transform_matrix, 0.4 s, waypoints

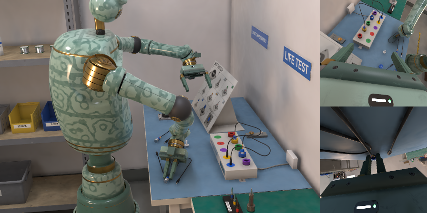R 285 -182 15, -32 -70 -64, 91 -42 0, 15. L 479 237 249, 20 -75 -63, -97 -26 0, 110. Base. Camera 182 -1699 898, 5 93 -35, 100 -7 -4
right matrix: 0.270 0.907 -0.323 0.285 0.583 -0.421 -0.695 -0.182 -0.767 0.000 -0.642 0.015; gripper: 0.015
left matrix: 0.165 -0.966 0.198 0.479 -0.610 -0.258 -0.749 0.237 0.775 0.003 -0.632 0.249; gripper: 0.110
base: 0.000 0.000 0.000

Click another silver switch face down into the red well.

right matrix: 0.276 0.905 -0.324 0.287 0.587 -0.425 -0.689 -0.180 -0.761 0.000 -0.649 0.035; gripper: 0.000
